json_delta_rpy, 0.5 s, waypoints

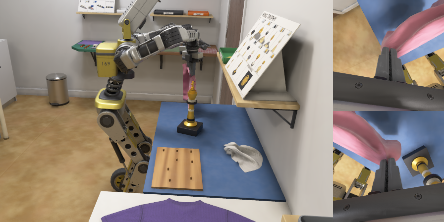R 408 -98 266, 4 0 -100, 72 -69 3, 2. L 411 60 269, 14 -9 -99, -69 -72 -3, 2. Base. Camera 204 -1715 751, 4 91 -41, 100 -3 2

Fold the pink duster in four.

{"right": {"position": {"x": 66.2, "y": -2.7, "z": -21.8}, "rotation": {"roll": -0.1, "pitch": -14.9, "yaw": 0.1}, "grip": 0.00}, "left": {"position": {"x": 66.1, "y": -1.9, "z": -21.0}, "rotation": {"roll": 1.6, "pitch": -13.1, "yaw": 0.0}, "grip": 0.00}}
